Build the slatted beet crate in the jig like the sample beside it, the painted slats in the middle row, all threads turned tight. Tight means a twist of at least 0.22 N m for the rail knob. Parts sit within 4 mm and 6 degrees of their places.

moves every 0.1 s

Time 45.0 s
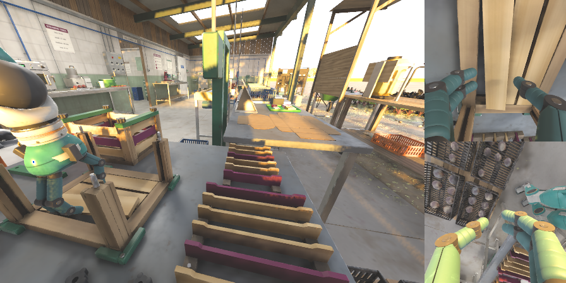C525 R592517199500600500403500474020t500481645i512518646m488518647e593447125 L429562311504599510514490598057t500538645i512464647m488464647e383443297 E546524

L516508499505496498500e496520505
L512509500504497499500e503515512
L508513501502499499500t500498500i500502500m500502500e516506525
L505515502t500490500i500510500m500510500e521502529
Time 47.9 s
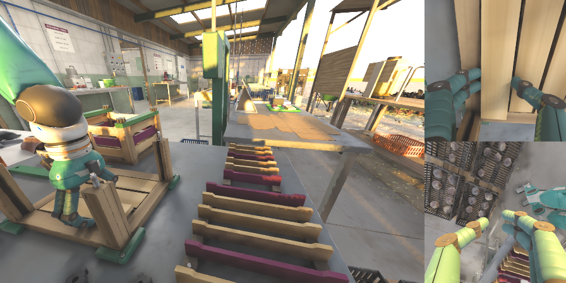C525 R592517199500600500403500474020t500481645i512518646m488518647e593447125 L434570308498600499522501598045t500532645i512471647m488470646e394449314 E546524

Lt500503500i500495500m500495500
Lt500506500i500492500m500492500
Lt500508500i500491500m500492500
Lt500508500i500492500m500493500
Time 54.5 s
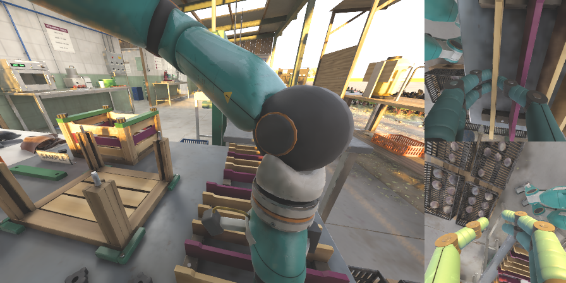C525 R592516199500600500403500474020t500481645i512518646m488518647e593447125 L519569271498599489522511597002t500509645i512490646m488490646e478479331 E546524

Li500523488
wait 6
L500488500e501488501
L500475500
L500465500
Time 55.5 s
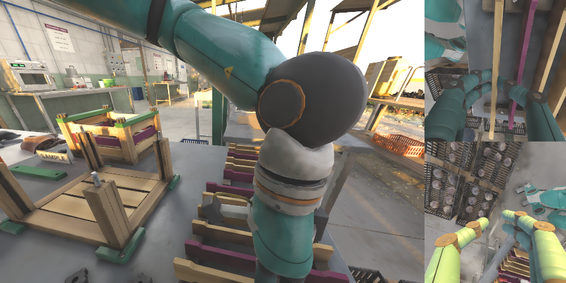C525 R592516199500600500403500474020t500481645i512518646m488518647e593447125 L519562271498599489521511597002t500509645i512490646m488490646e478474331 E546524

L500459500
L500452501
L498448502e490462501
L495447507
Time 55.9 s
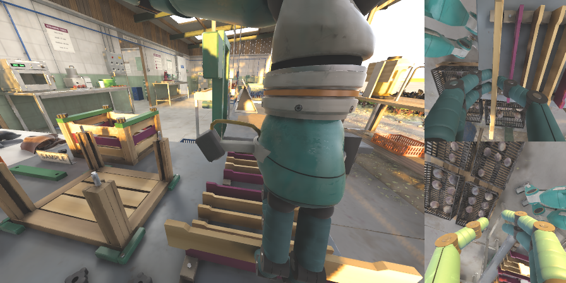C525 R592517199500600500403500474020t500481645i512518646m488518647e593447125 L518540272498599490522511597002t500509645i512490646m488490646e474461332 E546524

L493449513
L488455523
L483462532
L479472539
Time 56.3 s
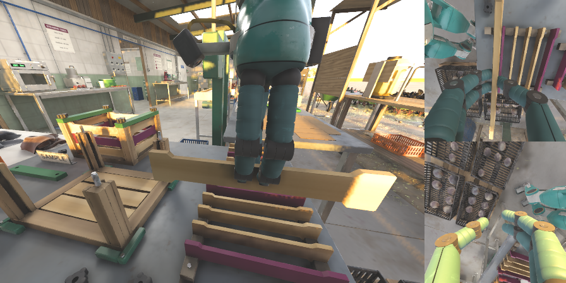C525 R592517199500600500403500474020t500481645i512518646m488518647e593447125 L512522283498599489521511597002t500509645i512490646m488490646e458448334 E546524

L478481542
L479490539
L482496535e463497496
L480499535e464498494
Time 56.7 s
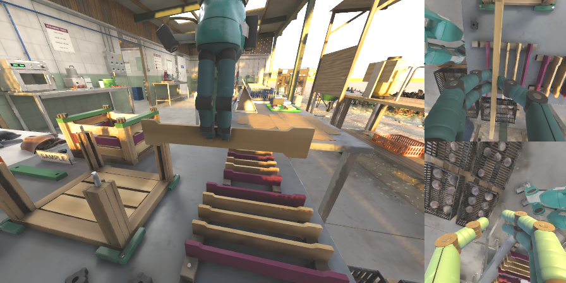C525 R592517199500600500403500474020t500481645i512518646m488518647e593447125 L504518300498599489522511597002t500509645i512490646m488490646e438446333 E546524

L476500538e461500492
L471501541e460500489
L466501541e460499486
L463500539
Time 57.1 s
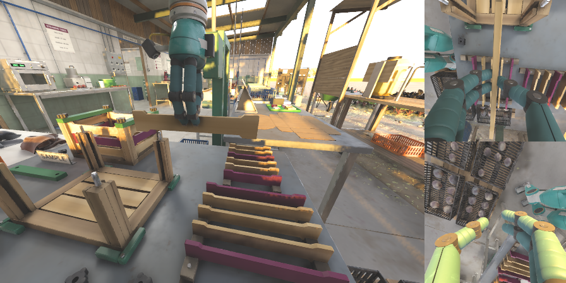C525 R592517199500600500403500474020t500481645i512518646m488518647e593447125 L490518318498599489521511597002t500509645i512490646m488490646e420445329 E546524

L460500536
L457499532
L454500528
L452500525
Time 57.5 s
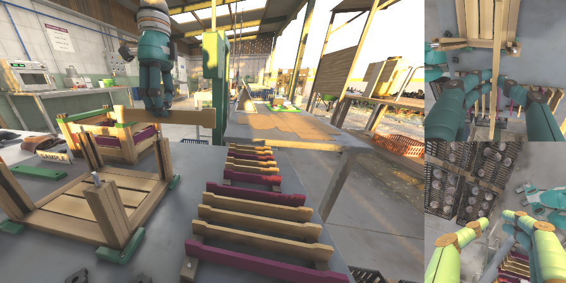C525 R592516199500600500403500474020t500481645i512518646m488518647e593447125 L471518332498599489521511597002t500509645i512490646m488490646e403445319 E546524

L451500522
L450500520
L450500518
L449500518e478499474
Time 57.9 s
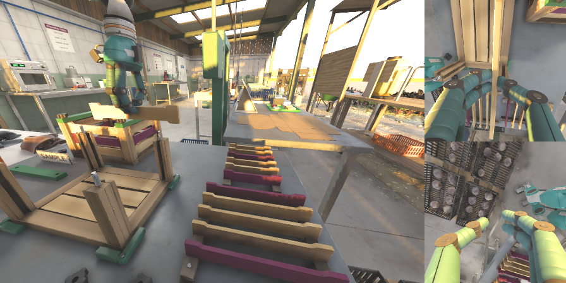C525 R592516199500600500403500474020t500481645i512518646m488518647e593447125 L448518341498599489521511597002t500509645i512490646m488490646e391443307 E546524

L451502518t500472483i500524487e481501477
L461510514
L472518510
L486514505
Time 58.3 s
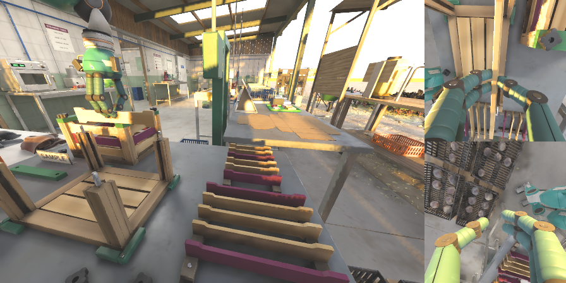C525 R592516199500600500403500474020t500481645i512518646m488518647e594447125 L433523347498599489521511597002t500509645i512491646m488490646e385443300 E546524

L496504502501500500500
hold
hold
hold
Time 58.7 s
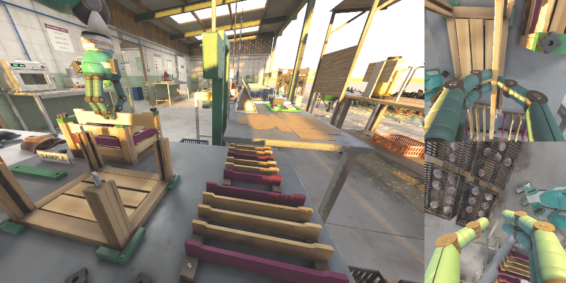C525 R592516199500600500403500474020t500481645i512518646m488518647e593447125 L432523347498599490521510597002t500509645i512491646m488490646e385443300 E546524

L501505501500500502500
L501510502501500504500
L501512502501500504500
L501512501500500503500
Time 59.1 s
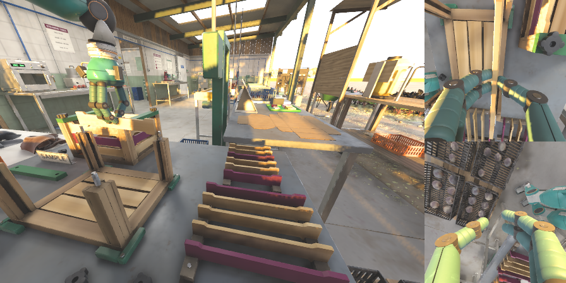C525 R592517199500600500403500474020t500481645i512518646m488518647e593447125 L433527347494599491521510597002t500509645i512491646m488490646e387443302 E546524

L501511500500500502500
L501509500
L502508500
L504508500
